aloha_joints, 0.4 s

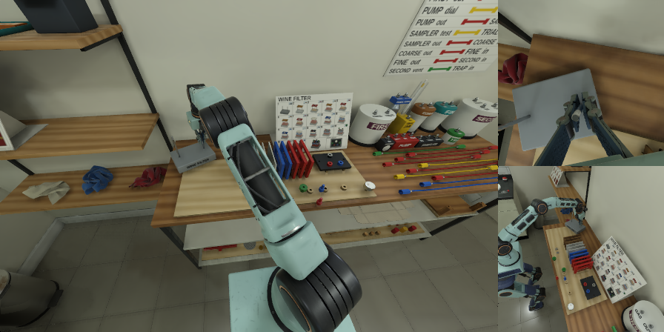R joints -26 59 -13 49 16 58 -12, 722 274 98, 23 15 -96, 43 -90 -3, 7. Torso joints 352. Base. Camera 0 125 639, 68 -9 -73, -14 -99 0
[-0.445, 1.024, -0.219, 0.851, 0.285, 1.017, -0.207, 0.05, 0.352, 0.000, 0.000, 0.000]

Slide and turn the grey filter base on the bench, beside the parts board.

[-0.457, 0.942, -0.219, 0.958, 0.284, 0.938, -0.222, 0.00, 0.353, 0.000, 0.000, 0.000]
